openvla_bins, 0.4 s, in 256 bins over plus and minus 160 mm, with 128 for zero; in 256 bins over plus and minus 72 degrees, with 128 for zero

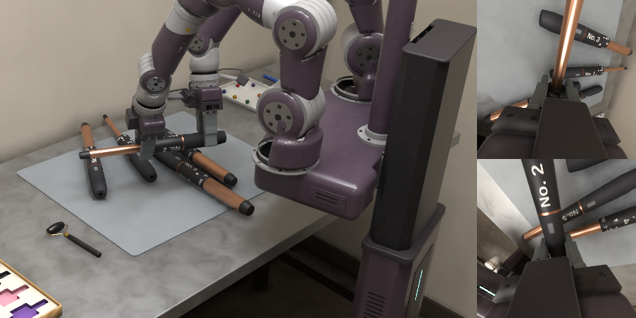R -71 -44 1811, 4 97 22, -36 -19 91, 34. L -210 -25 1760, -19 67 72, -32 -73 60, 34. Base. Camera 1814, 7 -87 -49

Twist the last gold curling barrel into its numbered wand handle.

128 128 128 128 128 128 65 128 128 128 128 128 128 151 128 128 128
